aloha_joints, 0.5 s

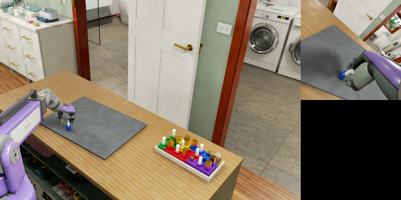R joints -51 78 52 -30 -52 54, 482 440 65, 0 0 -100, 98 17 0, 24, tips 15 28 122, 23 67 123, 6 67 123, -9 31 78, -18 32 70. Torso joints 702. Base. Camera 9 -794 982, 55 66 -52, 78 -62 5
[-0.893, 1.353, 0.052, -0.522, -0.909, 0.950, 0.25, 0.015, 0.028, 0.122, 0.023, 0.067, 0.123, 0.006, 0.067, 0.123, -0.009, 0.031, 0.078, -0.018, 0.032, 0.070, 0.702, 0.000, 0.000, 0.000]

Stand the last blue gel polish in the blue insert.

[-0.893, 1.353, 0.051, -0.522, -0.909, 0.950, 0.12, 0.015, 0.036, 0.122, 0.024, 0.062, 0.123, 0.006, 0.060, 0.123, -0.009, 0.031, 0.078, -0.018, 0.033, 0.071, 0.702, 0.000, 0.000, 0.000]
